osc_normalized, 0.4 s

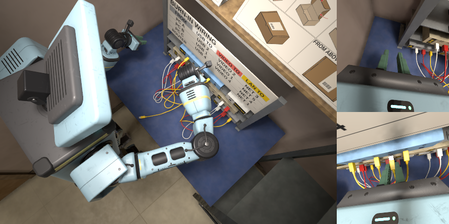R 584 -132 214, 50 2 -87, 1 -100 -2, 13. L 513 244 185, 72 0 -70, -1 -100 -1, 24. Base. Camera 161 -379 1166, 19 21 -96, 76 -65 0

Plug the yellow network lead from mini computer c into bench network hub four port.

[0.063, -0.003, 0.000, 0.000, 0.000, 0.000, 1.00, 0.000, 0.000, 0.000, 0.000, 0.000, 0.000, 0.57, 0.000, 0.000, 0.000]
